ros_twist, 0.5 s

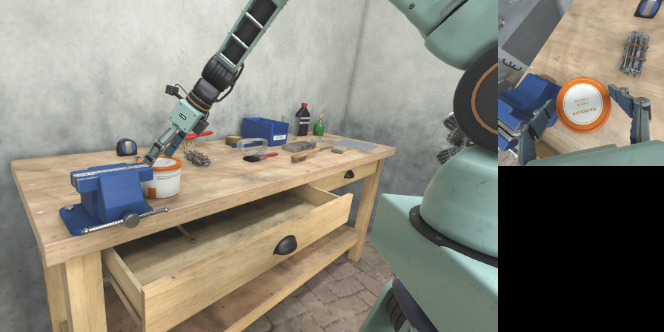R 536 -434 982, 55 -6 -83, -12 -99 -1, 117. Camera 299 264 1195, -1 -96 -29, -100 -1 9

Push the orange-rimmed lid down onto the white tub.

twist: {linear: {x: 0.000, y: 0.000, z: -0.002}, angular: {x: 0.00, y: 0.00, z: 0.00}}
gripper: {position: 0.130}
